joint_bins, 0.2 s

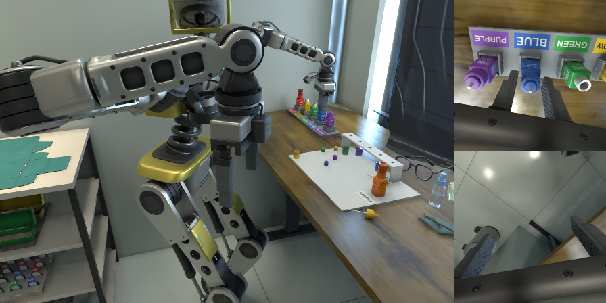R joints 33 101 -15 128 -71 99 -145, 282 -370 287, 0 0 -100, 0 100 0, 110. L joints 55 98 -78 83 98 -69 11, 289 612 94, 0 0 -100, -45 89 0, 34. Torso joints 386. Base. Camera 451 -810 569, -36 82 -44, 92 38 -3

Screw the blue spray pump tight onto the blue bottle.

128 128 128 128 128 128 128 255 124 128 131 128 128 128 212 79 128 128 128 128
